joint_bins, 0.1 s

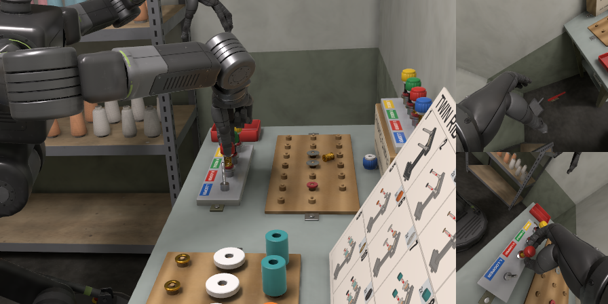R joints 127 67 -119 103 -47 62 118, 453 -261 81, 0 3 -100, 10 99 3, 28, tips 14 26 124, 24 69 125, 5 69 126, -10 42 56, -22 42 51. L joints 96 61 -55 122 73 -98 55, 468 252 196, 0 0 -100, -100 0 0, 96, tips 15 12 123, 21 -106 124, 4 -106 125, -13 -107 122, -28 -104 102. Torso joints 177. Base. Camera 363 -1309 508, 8 92 -39, 99 -12 -7

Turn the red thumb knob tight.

120 114 134 112 133 155 93 80 129 126 128 128 128 128 128 128 128 128 128 131 128 127 131 128 128 128 128 128 128 128 255 128 128 128 128 128 128 128 128 128 128 128 128 128 128 128 128 128 128 128
